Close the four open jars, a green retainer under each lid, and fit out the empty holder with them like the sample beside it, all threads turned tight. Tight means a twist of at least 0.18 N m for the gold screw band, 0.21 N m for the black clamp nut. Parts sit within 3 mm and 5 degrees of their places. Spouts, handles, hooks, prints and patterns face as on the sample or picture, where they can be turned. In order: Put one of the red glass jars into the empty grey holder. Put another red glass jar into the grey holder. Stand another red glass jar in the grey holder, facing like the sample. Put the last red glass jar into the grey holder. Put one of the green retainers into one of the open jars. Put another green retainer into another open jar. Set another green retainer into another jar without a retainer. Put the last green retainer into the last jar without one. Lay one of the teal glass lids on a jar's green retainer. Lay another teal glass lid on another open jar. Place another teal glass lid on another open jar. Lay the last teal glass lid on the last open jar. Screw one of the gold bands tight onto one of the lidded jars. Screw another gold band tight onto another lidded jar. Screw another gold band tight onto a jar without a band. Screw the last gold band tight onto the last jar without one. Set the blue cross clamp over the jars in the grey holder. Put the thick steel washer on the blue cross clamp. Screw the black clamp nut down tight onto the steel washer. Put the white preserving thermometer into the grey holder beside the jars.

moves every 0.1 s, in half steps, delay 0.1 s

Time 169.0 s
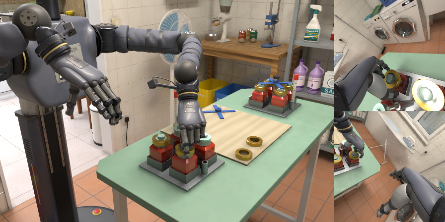C523 R459569406500600500596500473096t515488623i521606624m504606625r487607622l472604602e371560385 L513614447500600500478500597041t515492625i515414626m506457574r490459566l479460559e521558549

L501500498500408500500
L501500498500402500500
L500500500500398500500
L500500500502396501500e473504411
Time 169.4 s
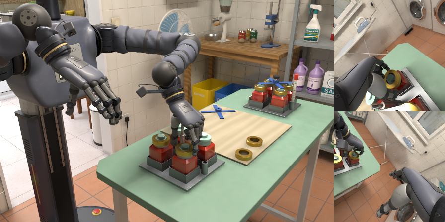C523 R459569406500600500596500473096t515488623i521606624m504606625r487607622l472604602e371560385 L512614447500600500426500568041t515492625i515414626m506457574r490459566l479460559e520560541

L500500500502396501500
L500500500502396499500e462508414
L499502502502406501500t500496500i500503500e462488421
L499500502502426501500e469470439
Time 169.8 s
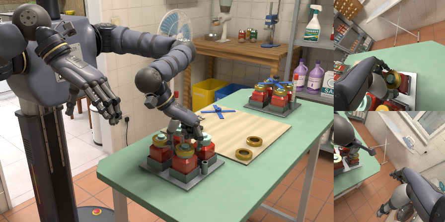C523 R459569406500600500596500473096t515488623i521606624m504606625r487607622l472604602e371560385 L513614446500600499400500497041t515492625i515414626m506457574r490459566l479460559e513561523

L499500502502448501500t500496500i500503500e477470458
L499500502502474501500t500497500i500504500
Lt500497500i500504500
Lt500501500i500504500
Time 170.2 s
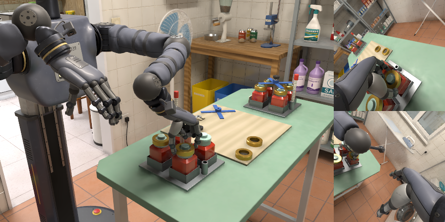C523 R459569406501600500596499473096t515488623i521606624m504606625r487607622l472604602e370560385 L513614447500600500409500458036t515488625i515418626m506457574r490459566l479460559e508556513

L500500500i500505500
L500500500500510500500t500493499i500507499r500500499
Re500498500 L500500500500530500500t501483498i501514498m500500497r500500497l500500498e510472515
L500500500500554500500t501476496i502520496
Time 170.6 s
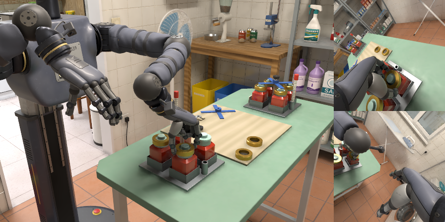C523 R459569406500600500596500473096t515488623i521606624m504606625r487607622l472604602e370560385 L513614447500600500407500463033t515488624i514422626m506457574r490459566l479460559e509556514

L500498500500580500500i503520496m500500497r500500497l501500497e530470554
L502500501499598502500t501476496i503523495m500500497r500500497
L502500501499604502500t501477496m500500497r500500497l501500498
L500498500498606499500m500500497r500500497l500500498
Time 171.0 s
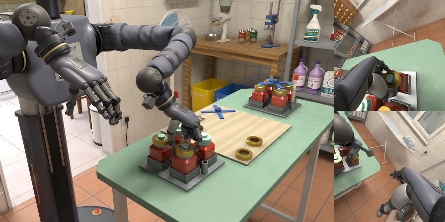C523 R459569406501600500596499473096t515488623i521606624m504606625r487607622l472604602e370559385 L513614447500600500403500525032t515486624i515422625m506456570r490459562l479460556e515550525

L501500498498606499500m500500497r500500497l500500498
L501500498500602500500
L500498500499592502500m500500497r500499497l500499498e511498557
L500500500499584502500
